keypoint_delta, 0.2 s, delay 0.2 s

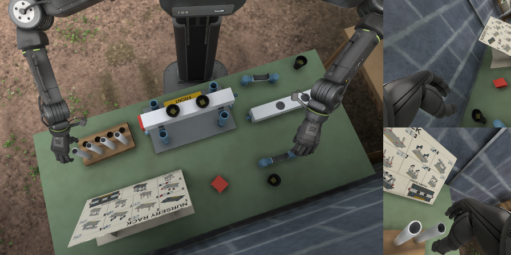R -445 1015 169, 0 100 0, -21 0 -98, 58, tips 13 3 105, 18 73 105, 3 73 105, -11 74 102, -23 74 92. L 336 892 165, -8 97 -25, 28 26 92, 24, tips 13 -21 105, 17 -58 106, 4 -58 105, -10 -58 102, -23 -60 92. Base. Camera 1215, 0 97 25, 100 0 0

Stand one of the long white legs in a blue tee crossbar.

R499554500500500495501500504t500503500i500496500m500498500r500498500l500500500 L500500500501501505499499496t500500500i500500500r500500501l500500500 B500500500
